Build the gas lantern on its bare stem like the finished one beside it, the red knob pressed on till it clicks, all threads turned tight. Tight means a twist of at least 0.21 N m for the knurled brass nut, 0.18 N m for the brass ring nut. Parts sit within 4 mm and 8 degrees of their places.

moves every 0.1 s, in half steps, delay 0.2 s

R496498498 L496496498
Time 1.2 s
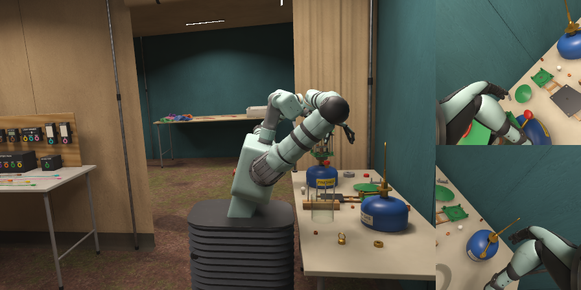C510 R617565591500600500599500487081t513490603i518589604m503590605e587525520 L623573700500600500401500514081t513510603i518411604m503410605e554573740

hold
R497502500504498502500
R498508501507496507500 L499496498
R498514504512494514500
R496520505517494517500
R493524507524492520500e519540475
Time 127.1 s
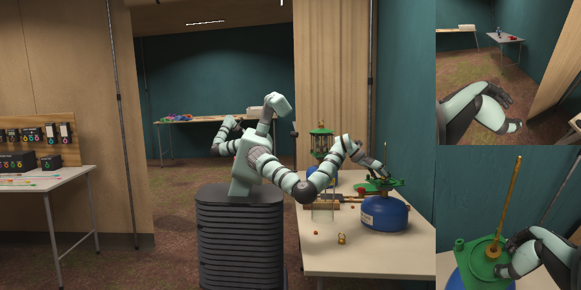C510 R659605583543588520550495414032t512517605i518561605m503562605e576607561 L547600841560574469476481405030t513482604i518439605m503440605e489604777

R514500534t505506500
R480498524e501506502
R455496505t501501500
R445496484
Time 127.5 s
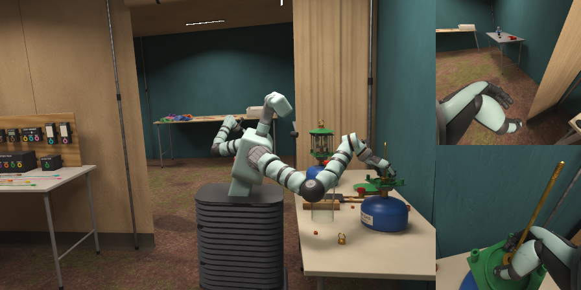C510 R665605589543588520550495414033t513516605i518562605m504562605e581607564 L548600841560574469476481405030t513482604i518439605m503440605e489604777

R455496473m499493498
R481494469i499492499
R514496475m500499500
R543500495i500499500
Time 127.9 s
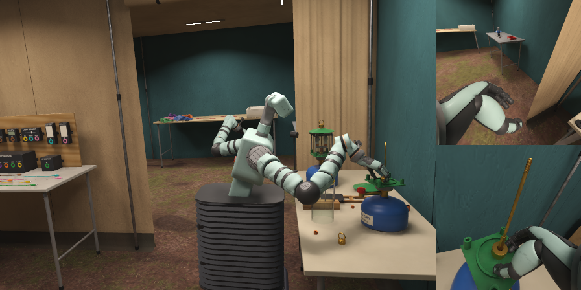C510 R656605585543588520550495414034t513516605i518564605m503562605e574607559 L547600841560574469475481405030t513482604i518439605m503440605e489604777

R551500513m500501500
R536496531
R514498534t503507500
R480498524
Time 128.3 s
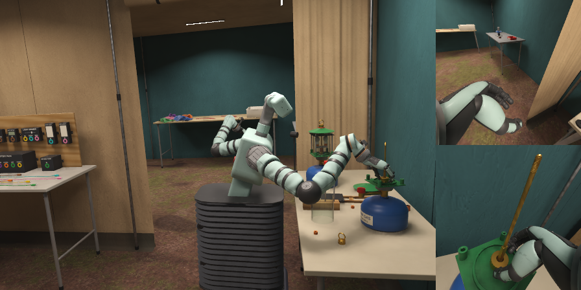C510 R665605585543588520550495414038t511511605i518562605m503562605e581607564 L547600842560574469476481405030t513482604i518439605m503440605e489604777

R454496508t500502499e474504487
R445496484m500498500e458504478
R453496472t500499500m500492499e457502476
R481496469i499491499
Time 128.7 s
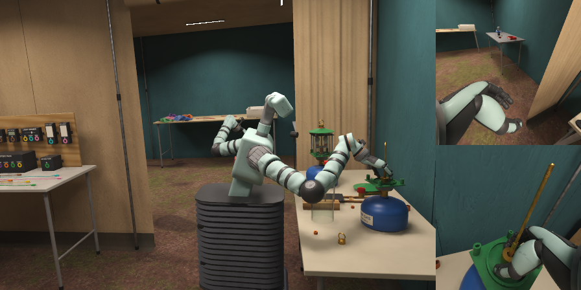C510 R661605589543588520550495414039t513517604i519569606m504568606e577608561 L548600841560574469476481405030t513482604i518439605m503440605e489604777

R516496477m500499499
R544500494i500499500m500501500
R550500512i500501500m500501500
R535496529
